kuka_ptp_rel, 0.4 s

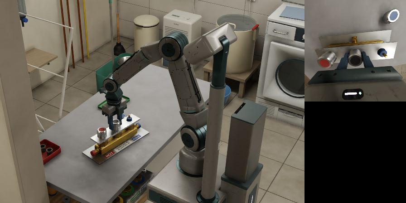R joints 15 17 22 121 -9 44 23, 464 30 107, -1 0 -100, -18 -98 0, 41. Torso joints 512. Base. Camera -638 1404 1387, 46 -70 -55, -84 -55 0

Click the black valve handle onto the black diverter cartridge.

PTP_REL {A1 0.07, A2 -0.09, A3 -0.01, A4 0.13, A5 0.01, A6 -0.07, A7 -0.09}
GRIP(60.1)
